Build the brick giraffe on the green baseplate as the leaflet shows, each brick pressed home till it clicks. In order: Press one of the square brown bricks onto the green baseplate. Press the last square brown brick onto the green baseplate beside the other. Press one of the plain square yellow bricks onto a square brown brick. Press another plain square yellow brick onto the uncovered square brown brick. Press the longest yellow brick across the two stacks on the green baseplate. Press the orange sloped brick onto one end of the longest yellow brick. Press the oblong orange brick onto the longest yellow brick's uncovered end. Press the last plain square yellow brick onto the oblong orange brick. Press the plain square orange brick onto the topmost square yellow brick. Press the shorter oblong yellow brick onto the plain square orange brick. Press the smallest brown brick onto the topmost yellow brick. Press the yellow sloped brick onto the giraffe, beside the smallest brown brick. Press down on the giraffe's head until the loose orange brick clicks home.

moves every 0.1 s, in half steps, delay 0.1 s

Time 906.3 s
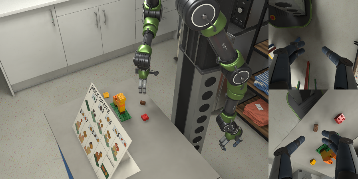C542 R506777542497599487472486405046t500468645i512531647m488531647e521692614 L627827483502600500598498520046t500532645i512469647m488469647e601686478

R494544466507532495500
R496528480505516498500
hold
hold
hold
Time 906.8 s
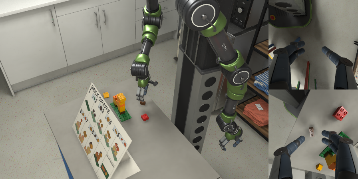C542 R506782538497599490462489408046t500468645i512531647m488531647e521696606 L627827483502600500598498520046t500532645i512469647m488469647e601686478

hold
hold
R498500499
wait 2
R497514501504498497500t500504500i500495500m500495500
R497528501508498497500
R496544500511498496500t500504500i500494500m500495500
R496548498513498497500t500504500i500494500m500495500
R496546498513498497500t500504500i500495500m500495500
